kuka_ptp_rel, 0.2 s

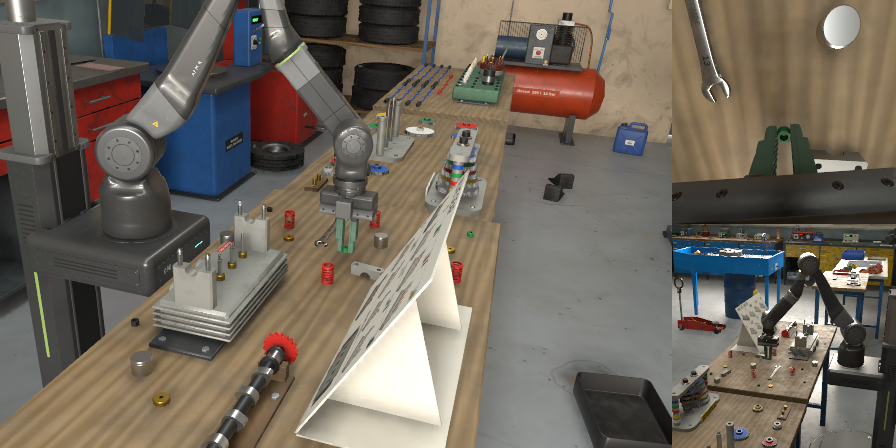R joints -18 42 97 0 41 107, 507 75 852, 0 0 -100, 100 1 0, 13. Torso joints 445. Base. Camera 797 -1052 1400, -25 88 -40, 96 29 5

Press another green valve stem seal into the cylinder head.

PTP_REL {A1 1.81, A2 -5.17, A3 0.79, A4 0.02, A5 4.37, A6 -1.84}
GRIP(0.0)
